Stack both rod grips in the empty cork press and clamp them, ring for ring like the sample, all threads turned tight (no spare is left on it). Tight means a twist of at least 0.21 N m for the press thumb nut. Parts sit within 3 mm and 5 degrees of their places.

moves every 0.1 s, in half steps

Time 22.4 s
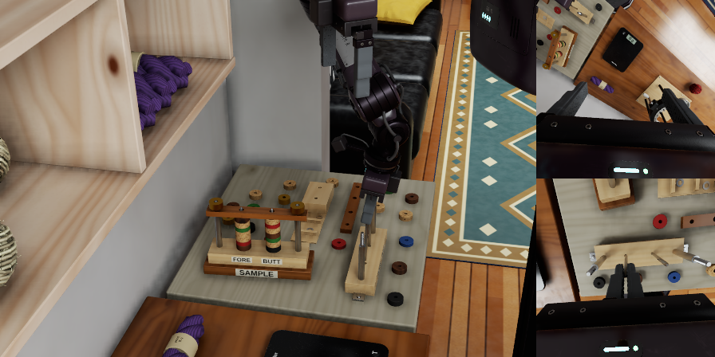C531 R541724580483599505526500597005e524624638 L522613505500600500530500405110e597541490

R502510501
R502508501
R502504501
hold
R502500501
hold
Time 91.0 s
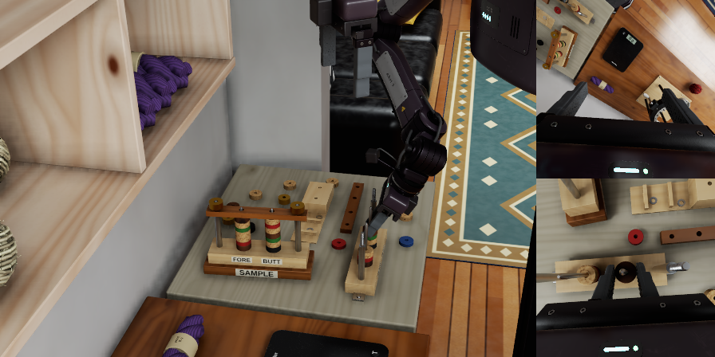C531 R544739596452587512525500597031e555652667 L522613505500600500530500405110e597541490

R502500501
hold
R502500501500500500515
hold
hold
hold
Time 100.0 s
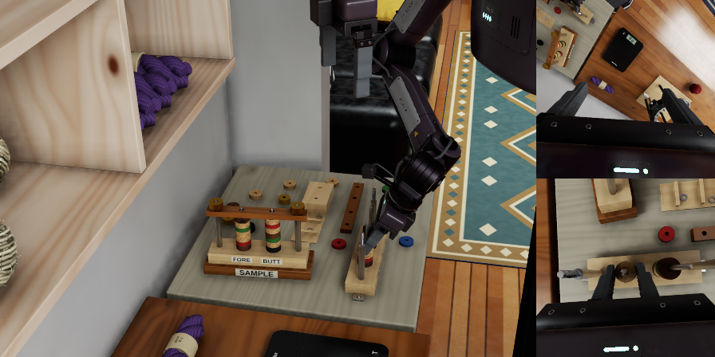C531 R540739580451586513525500597031e561663653 L522613505500600500530500405110e597541490

R502500501
hold
hold
R502484501
R502460501
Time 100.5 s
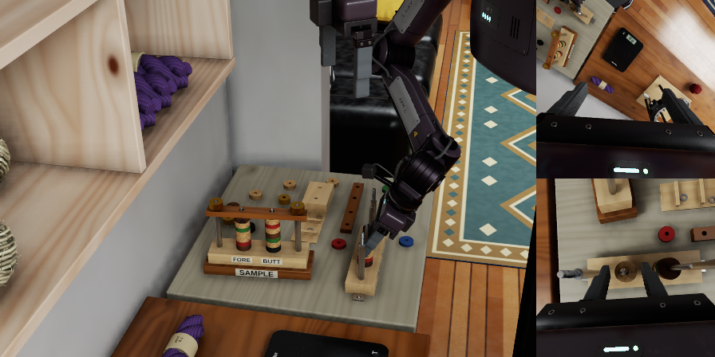C531 R540738581452587513525500597046e561662653 L522613505500600500530500405110e597541490

R499432502
R498408510
R489414535
R475446568e489460567
R470482585e530478582
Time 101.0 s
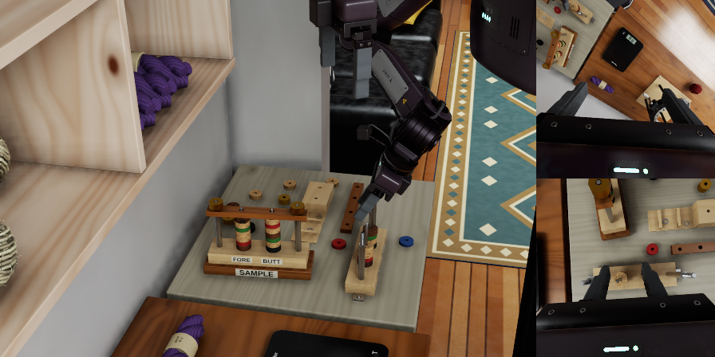C531 R538720585452587512525500597046e549651661 L521613504500600500530500405110e597541490

R473508584e563498581
R473520578e592516574
R474524571e612518568
R475522570e615506562
R475522570e603494553
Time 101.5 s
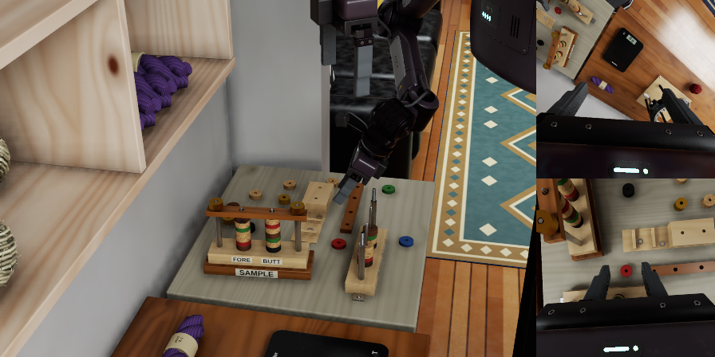C531 R529724608452587513525500597046e573652681 L522613505500600500530500405110e597540490

R469526578e592482548
R464530589e583476540
R463530597
R464532600
R464532600
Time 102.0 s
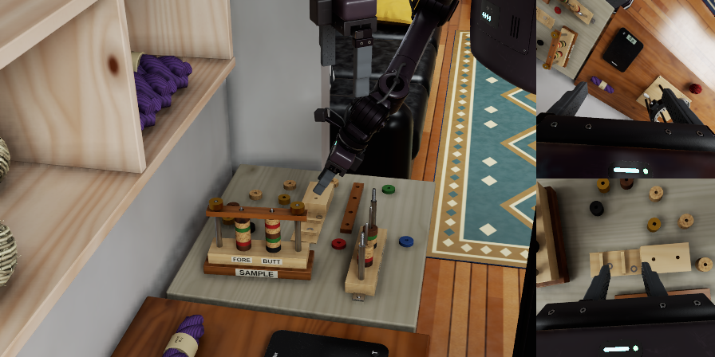C531 R519733633452587513525500597046e593646691 L522613505500600500530500405110e597541490

R463530597
R461530596e509488508
R461530596e502492505
R463530595e493494506
R465528592e488496503
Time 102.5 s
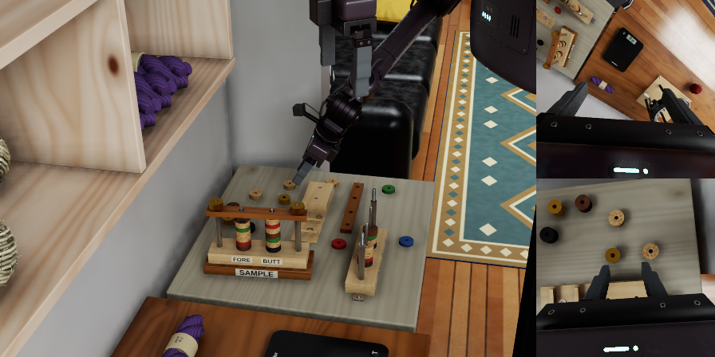C531 R508742660452587513525500597046e595642695 L522613505500600500530500405110e597541490

R474522571
R481514549
R492506525
hold
hold
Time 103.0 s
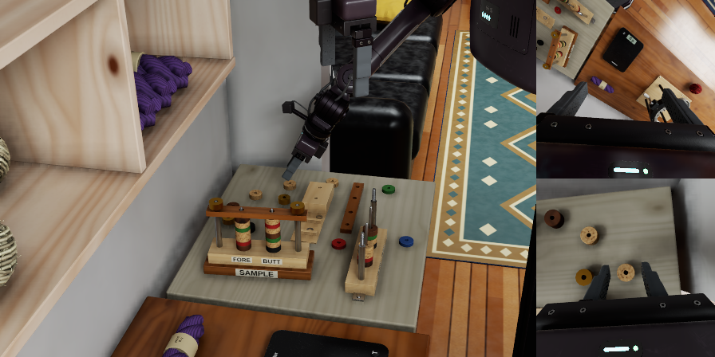C531 R503746672452587513525500597046e593641695 L522613505500600500530500405110e597541490

R503498499
R503500499
R501516498
R502536496
R502540496
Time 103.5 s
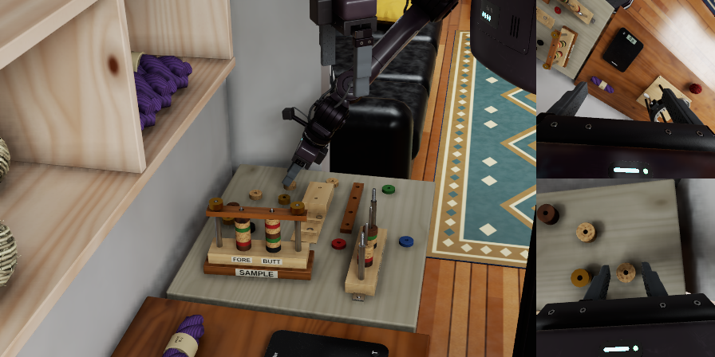C531 R503751671452587513525500597046e593644693 L522613505500600500530500405110e597541490

R503530499
R503516499
hold
hold
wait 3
R501496498
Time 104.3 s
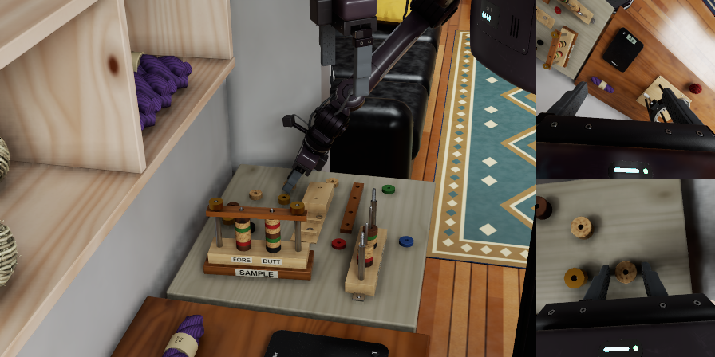C531 R503755671451587513525500597046e592647691 L522613505500600500530500405110e597541490

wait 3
R503498499500500500460
R503498499500500500460
R501498498500500500460
hold
R503498499500500500460
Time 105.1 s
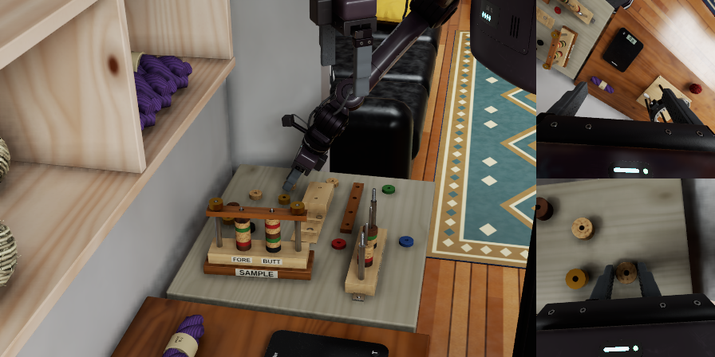C531 R503754671452587513525500597031e592647690 L522613505500600500530500405110e597541490

R503498499500500500490
R506490496500502500490
R510472487504502500490
R516452474508504497500
R524436458512506497500e511490509
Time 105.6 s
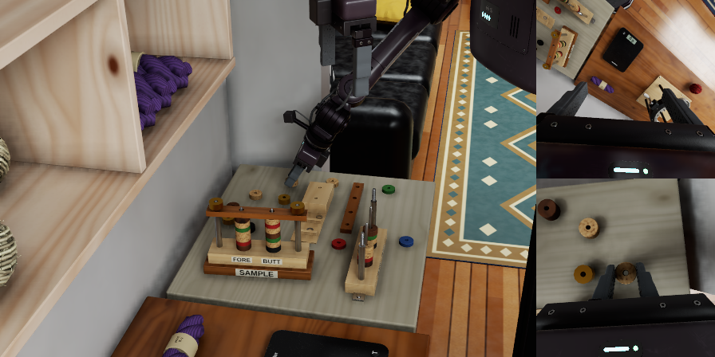C531 R504749668453587516527497596030e593644692 L522613505500600500530500405110e597541490

R532430442514508497500
R536434431515508496500
R536440426515508496500
R538446423513508495500
R540450421513508495500
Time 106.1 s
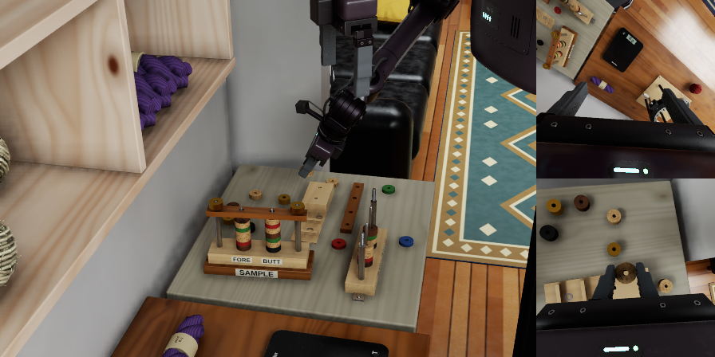C531 R514732650458585530533483593030e592645692 L522613505500600500530500405110e597541490

R543452420511506496500
R546456418505504498500
R548462414497498501500
R549466412489494504500
R553472412488492503500
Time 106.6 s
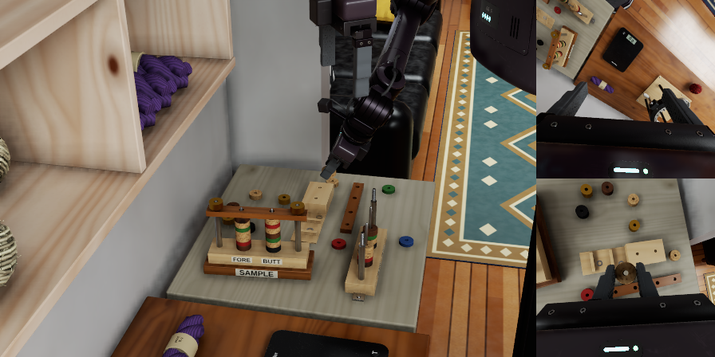C531 R524722630459585534535481592030e579645690 L522613505500600500530500405110e597541490

R556476411488492503500
R556478409485492504500
R556480411485492504500
R554488414486492503500
R548500425488494502500
